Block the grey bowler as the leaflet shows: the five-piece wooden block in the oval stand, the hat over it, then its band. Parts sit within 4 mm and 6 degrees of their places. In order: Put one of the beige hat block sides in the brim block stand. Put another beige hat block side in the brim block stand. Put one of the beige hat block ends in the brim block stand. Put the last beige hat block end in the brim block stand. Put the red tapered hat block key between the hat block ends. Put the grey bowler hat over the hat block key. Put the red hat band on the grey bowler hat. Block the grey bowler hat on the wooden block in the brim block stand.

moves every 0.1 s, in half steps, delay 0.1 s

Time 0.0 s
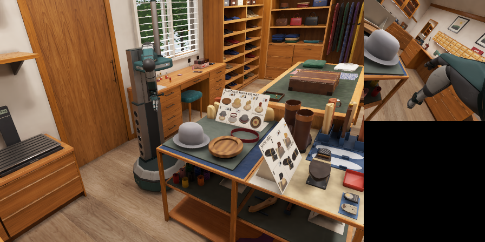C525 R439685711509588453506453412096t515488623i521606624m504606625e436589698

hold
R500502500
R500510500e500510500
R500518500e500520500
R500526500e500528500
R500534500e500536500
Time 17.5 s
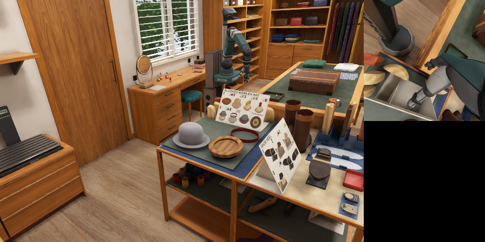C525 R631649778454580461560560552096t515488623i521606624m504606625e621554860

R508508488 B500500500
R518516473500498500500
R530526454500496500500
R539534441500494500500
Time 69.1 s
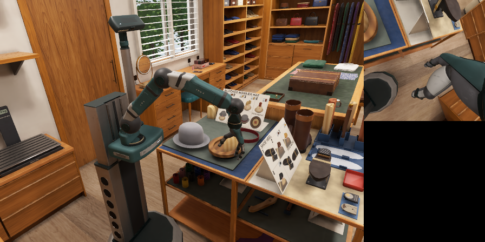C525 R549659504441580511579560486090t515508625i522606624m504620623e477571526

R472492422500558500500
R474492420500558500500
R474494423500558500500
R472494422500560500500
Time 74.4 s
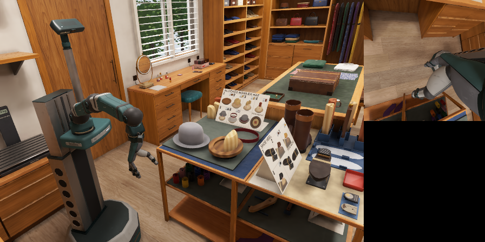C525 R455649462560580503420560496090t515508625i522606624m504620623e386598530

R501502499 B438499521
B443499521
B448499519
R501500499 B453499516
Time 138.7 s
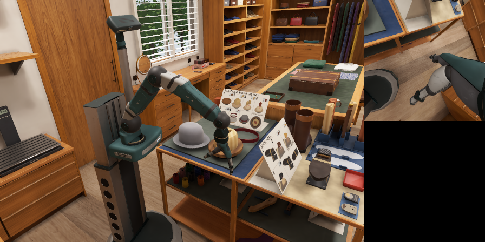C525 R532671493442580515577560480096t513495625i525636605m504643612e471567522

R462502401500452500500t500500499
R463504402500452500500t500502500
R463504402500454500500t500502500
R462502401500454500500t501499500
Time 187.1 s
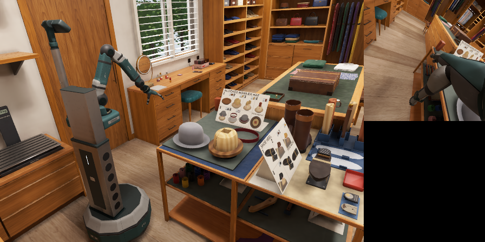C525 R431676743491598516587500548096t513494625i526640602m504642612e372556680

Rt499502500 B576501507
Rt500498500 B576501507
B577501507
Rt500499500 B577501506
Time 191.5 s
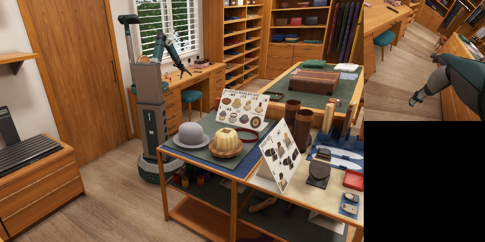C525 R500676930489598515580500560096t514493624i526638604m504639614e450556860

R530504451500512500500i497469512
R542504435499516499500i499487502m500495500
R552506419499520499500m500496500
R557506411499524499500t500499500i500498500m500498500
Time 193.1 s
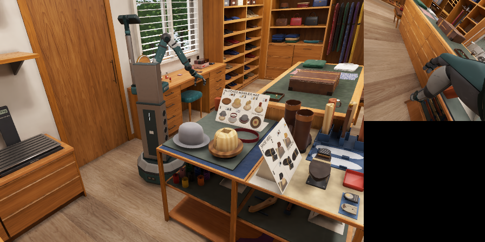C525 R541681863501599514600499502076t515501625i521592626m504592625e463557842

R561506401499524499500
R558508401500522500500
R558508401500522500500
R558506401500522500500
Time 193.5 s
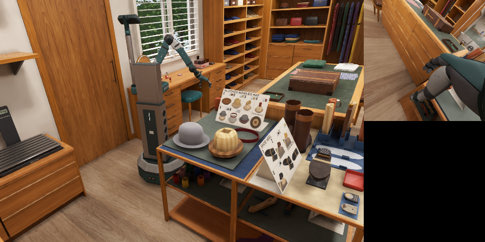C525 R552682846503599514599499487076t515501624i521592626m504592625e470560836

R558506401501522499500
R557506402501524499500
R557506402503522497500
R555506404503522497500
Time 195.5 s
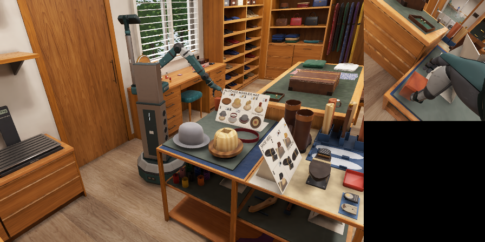C525 R580694800509598517587500451076t515501624i521592626m504592625e491578818

R499522499
R500512500
R500504500
hold
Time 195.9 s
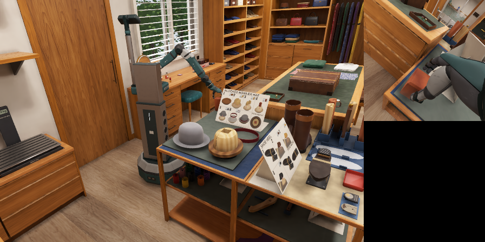C525 R580699800509598516587500451076t515501624i521592626m504592625e493581818

hold
Rt500506500i500496500m500495500
hold
Rt500506500i500496500m500495500
Rt500505500i500496500m500495500
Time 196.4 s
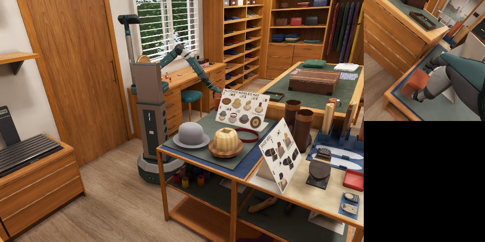C525 R580699800509598516587500451069t515505624i521589626m504589625e493581817

Rt500505500i500496500m500495500
Rt500505500i500496500m500495500
Rt500505500i500496500m500495500
Rt500504500i500496500m500495500
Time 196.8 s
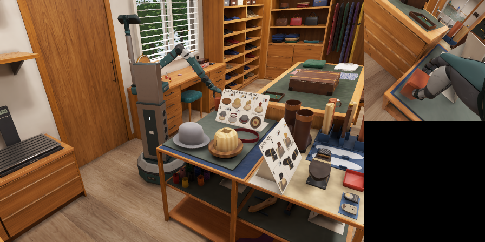C525 R580699800509598516587500451059t515510624i521585626m504583625e493581817

Rt500504500i500495500m500495500
Rt500499500i500495500m500501500
Ri500495500m500501500
Rt500506500i500497500m500498500
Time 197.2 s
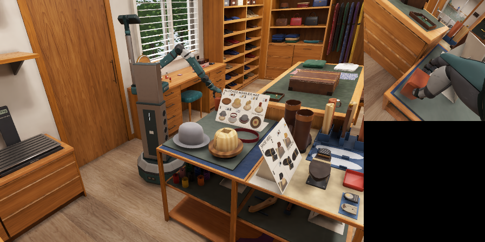C525 R580699800509598516587500451053t515512624i521580626m504580625e493581818

Rt501522497i500490498m500492498
Rt502535492i500481496m500488497
Rt503538490i499477495m500487497
Rt503538490i499476495m500486497
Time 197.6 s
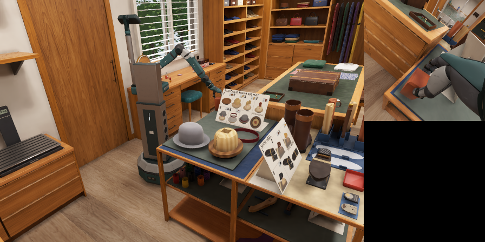C525 R580699800509598517587500451050t515514624i521579625m504579625e493581817

hold
hold
Ri500476494
R499494501
R499480501
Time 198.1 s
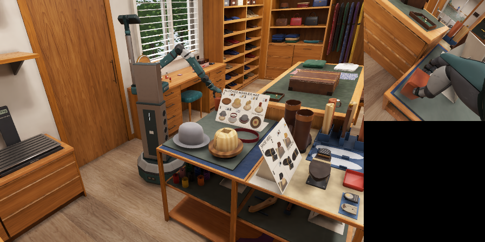C525 R580699800509598517587500451049t515514624i521578625m504578625e493581818

R499462501
R499444501499498499500
R491440519497494500500
R473456552499488501500
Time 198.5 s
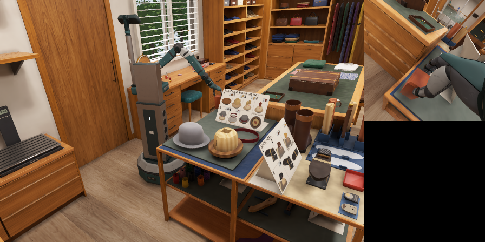C525 R580692800510598516587499451049t515514624i521578625m504578625e489577819

R458474579497484500500
R452484592497480500500
R450488593496478502500
R452490595497478503500
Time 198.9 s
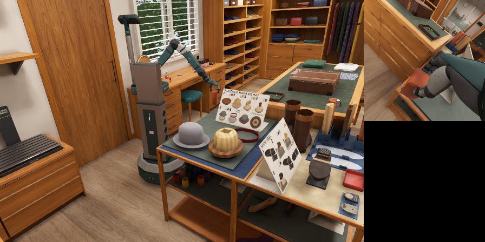C525 R572685815508599515592498461049t515514624i521578625m504578625e482569825

R450492596499478501500
R452490598499478501500
R450490596500478500500
R450490596500478500500
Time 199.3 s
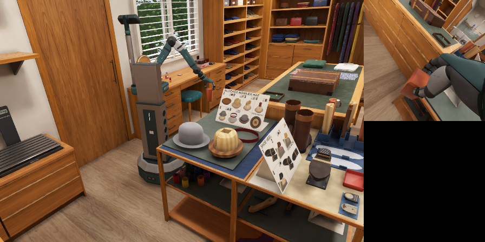C525 R561683834505599513597498477049t515514624i521578625m504578625e475563832

R452490598500478500500
R452490598501478501500
R450490599501478501500
R449490598501478501500
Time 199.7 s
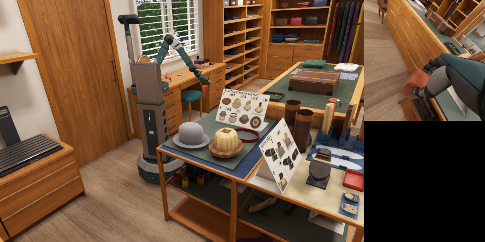C525 R551681853503599514600498493049t515514624i521578625m504578625e468560839

R449490598501476501500
R450490599501476501500
R450490599503478500500
R450490599504478501500
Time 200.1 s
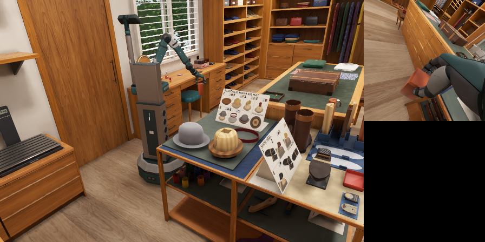C525 R542680870500599514600499508049t515514625i521578625m504578625e462557844

R448490599503476503500
R448490599503476503500
R450490593504478501500
R456490585503480500500
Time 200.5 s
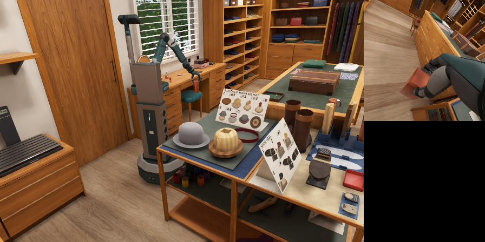C525 R530678892497599515596499527049t515514625i521578625m504578625e458556849

R464492570501484501500
R472494553501488501500
R481496534
R491498519501498501500
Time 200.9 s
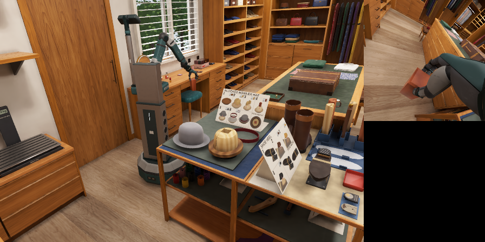C525 R523676906495599516592499538049t515514625i521578625m504578625e456556853

hold
R499498501
hold
B499500500
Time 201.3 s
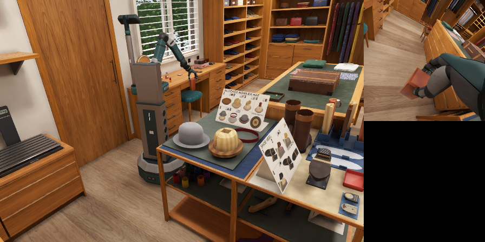C525 R522676909494599516592500539049t515514625i521578625m504578625e455556853

B496500499
B492500498
B487500498
B482500497
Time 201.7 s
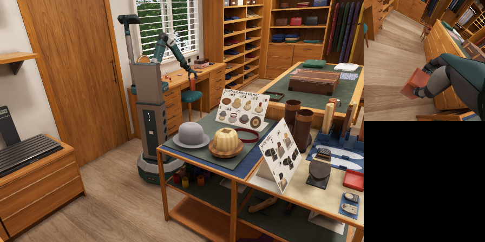C525 R522676907494599516592500539049t515514625i521578625m504578625e455556852

B478500496
B473500494
B469500494
B464500493
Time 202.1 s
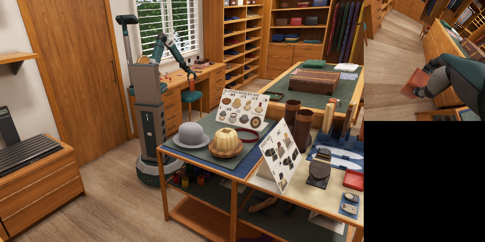C525 R519676897494599516593500538049t515514625i521578625m504578625e452556843

B461500492
B456500491
B452500491
B449501490
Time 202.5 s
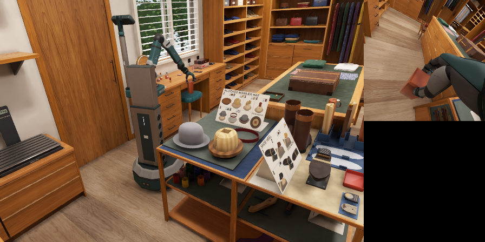C525 R514676880494599516593500536049t515514625i521578625m504578625e446556827

B446501489
B443501490
B439500491
B436501489
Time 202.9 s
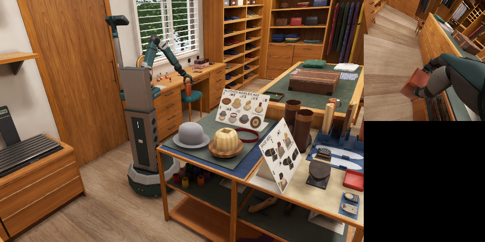C525 R508676856495599516595500533049t515514625i521578625m504578625e437556805

B434501487
B432501487
B430501488
B428501487
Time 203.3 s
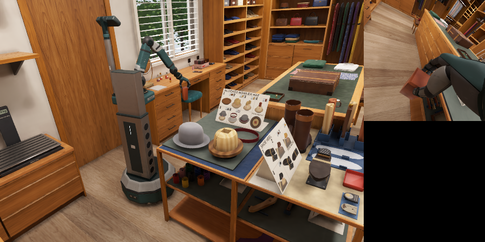C525 R499676830495598517596500530049t515514625i521578625m504578625e426556778

B427501487
B425501487
B424501486
B424501486
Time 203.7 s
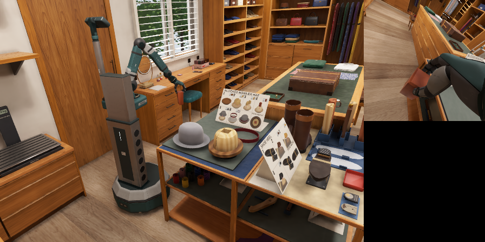C525 R486676795496598517597500525049t515514625i521578625m504578625e412556749

B424501486
B423501486
B423501486
B424501486
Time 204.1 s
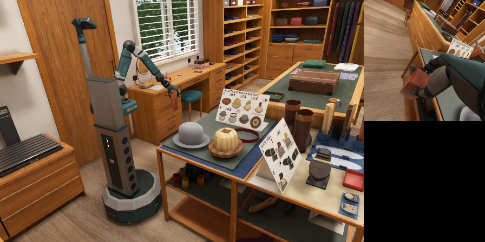C525 R472676762497598517598500521049t515514625i521578625m504578625e397556720

B425501486
B427501487
B427501487
B429501487
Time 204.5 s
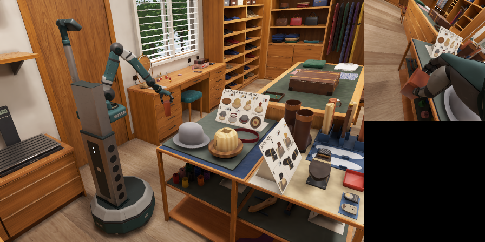C525 R457676730498598517599500517049t515514625i521578625m504578625e380556691

B431501487
B434501488
B436501489
B439501490
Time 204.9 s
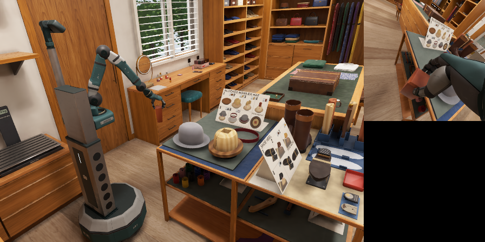C525 R442676701498598517599499513049t515514625i521578625m504578625e364556665

B442500490
B444500490
B448500489
B452501490
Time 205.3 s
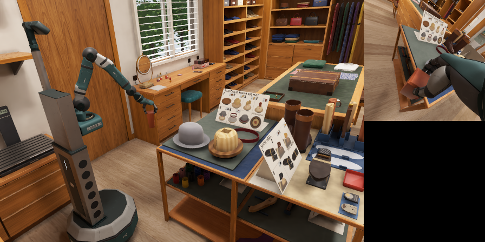C525 R429676678499598517599499510049t515514625i521578625m504578625e349556644

B456500491
B459500493
B463500493
B468500493
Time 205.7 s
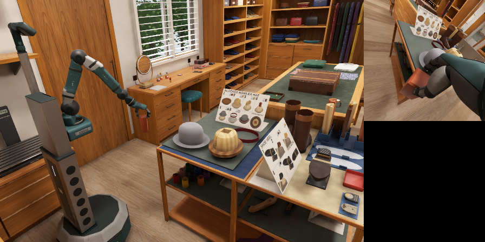C525 R418676659499598517600499508049t515514625i521578625m504578625e337556628

B472500495
B477500496
B481500496
B486500497
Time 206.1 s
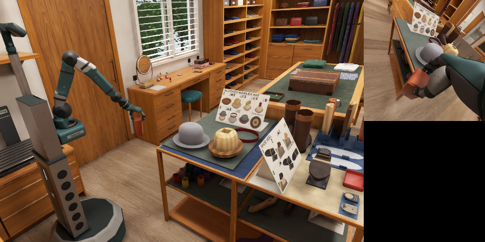C525 R410676648500598517600499506049t515514625i521578625m504578625e329556618

B490500498
hold
B499500498
B501500494
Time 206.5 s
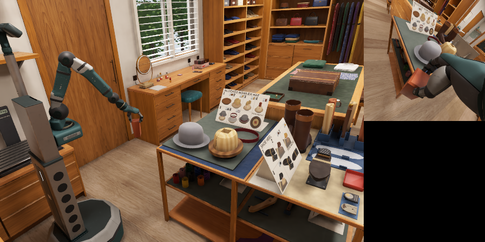C525 R408676644500598517600499505049t515514625i521578625m504578625e327556614

B501500488
B502500482
B502500477
B503500472
